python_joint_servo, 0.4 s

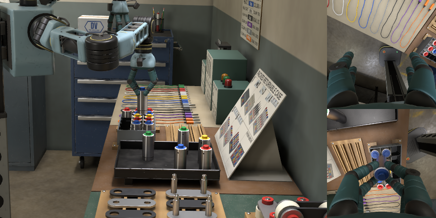R joints 63 79 -56 129 -90 99 80, 367 -297 197, 0 -1 -100, -85 52 -1, 10, tips 19 -12 130, 19 14 130, -19 15 130, -19 -14 130. L joints 124 41 -104 96 -64 97 -37, 465 172 337, 0 0 -100, 0 -100 0, 112, tips 19 66 131, 19 -66 131, -19 -66 131, -19 66 131. Torso joints 702. Base. Camera -364 -1911 603, 43 86 -26, 90 -44 3
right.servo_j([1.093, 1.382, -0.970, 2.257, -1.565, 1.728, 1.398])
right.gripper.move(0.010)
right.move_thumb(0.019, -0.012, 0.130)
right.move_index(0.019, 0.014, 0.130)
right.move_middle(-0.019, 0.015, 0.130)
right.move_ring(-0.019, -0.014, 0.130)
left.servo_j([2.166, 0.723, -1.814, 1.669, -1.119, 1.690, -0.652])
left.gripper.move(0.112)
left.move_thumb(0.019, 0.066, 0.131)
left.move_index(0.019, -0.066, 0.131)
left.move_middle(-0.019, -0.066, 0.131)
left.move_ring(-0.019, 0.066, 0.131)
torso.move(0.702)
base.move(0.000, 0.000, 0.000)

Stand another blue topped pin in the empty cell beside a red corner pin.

right.servo_j([1.156, 0.977, -1.067, 2.282, -1.647, 1.830, 1.690])
right.gripper.move(0.000)
right.move_thumb(0.019, -0.002, 0.126)
right.move_index(0.019, -0.004, 0.123)
right.move_middle(-0.019, -0.001, 0.123)
right.move_ring(-0.019, 0.004, 0.122)
left.servo_j([2.166, 0.725, -1.814, 1.673, -1.119, 1.689, -0.649])
